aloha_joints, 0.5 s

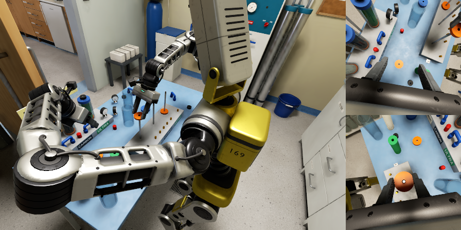R joints 110 29 -100 119 -79 54 8, 354 33 201, 8 46 -88, 99 -16 0, 42. L joints 126 53 -125 96 -49 64 -50, 474 203 224, 9 -46 -88, -98 -19 0, 72. Torso joints 438. Base. Camera -17 498 717, 31 -69 -66, -88 -47 8
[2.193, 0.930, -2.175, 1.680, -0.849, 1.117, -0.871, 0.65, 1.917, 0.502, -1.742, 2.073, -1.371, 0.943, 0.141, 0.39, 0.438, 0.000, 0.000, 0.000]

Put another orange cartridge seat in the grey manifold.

[2.193, 0.930, -2.175, 1.680, -0.849, 1.117, -0.871, 0.65, 1.907, 0.501, -1.752, 2.076, -1.390, 0.933, 0.147, 0.30, 0.438, 0.000, 0.000, 0.000]
